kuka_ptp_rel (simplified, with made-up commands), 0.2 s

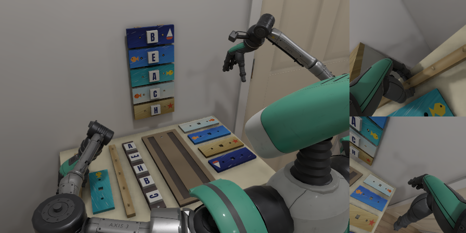R joints 114 40 -68 84 -106 97 -139, 571 -179 1234, 0 0 -100, 100 0 0, 96, tips 15 -12 123, 21 106 124, 4 106 125, -13 107 122, -28 104 102. L joints 101 68 -95 96 57 -102 109, 509 456 965, -1 0 -100, -9 -100 0, 20, tips 15 -29 124, 24 -63 125, 7 -64 125, -10 -40 63, -21 -39 57. Torso joints 244. Base. Camera -214 417 1617, 79 -35 -51, -41 -91 0

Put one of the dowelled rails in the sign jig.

L: PTP_REL {A1 0.79, A2 0.11, A3 0.71, A4 0.18, A5 0.27, A6 -1.20, A7 -0.75}
L: GRIP(5.0)
L: SET_index({index_x 0.6, index_y 1.3, index_z -0.3})
L: SET_middle({middle_x 0.0, middle_y 1.3, middle_z -0.3})
L: SET_ring({ring_x 0.1, ring_y -0.1, ring_z -2.4})
L: SET_little({little_x 0.1, little_y -1.0, little_z -1.2})
